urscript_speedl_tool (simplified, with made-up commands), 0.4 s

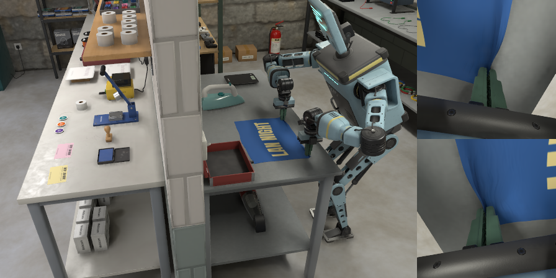R 406 1059 1890, 1 100 0, -99 1 -16, 3. L 470 1059 1529, 0 100 0, 99 0 16, 2. Base. Camera 1074, -1 53 85, 100 2 0

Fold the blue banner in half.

right: speedl(in_tool([-0.004, 0.026, -0.040, 0.00, 0.00, 0.00]), a=5)
right: rq_move(247)
left: speedl(in_tool([-0.004, -0.025, -0.039, 0.00, 0.00, 0.00]), a=5)
left: rq_move(249)
set_base([0.000, 0.000, 0.000])
